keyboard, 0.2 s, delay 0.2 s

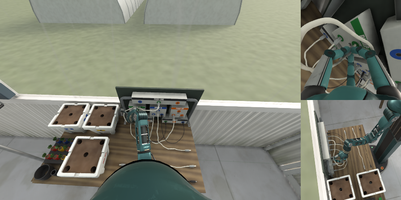R -112 683 482, 2 65 76, 87 -38 30, 8, tips 0 -11 153, 7 4 152, -15 9 153. Base. Camera 1694, 0 74 67, 100 0 0

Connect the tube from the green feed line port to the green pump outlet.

> w1 x8
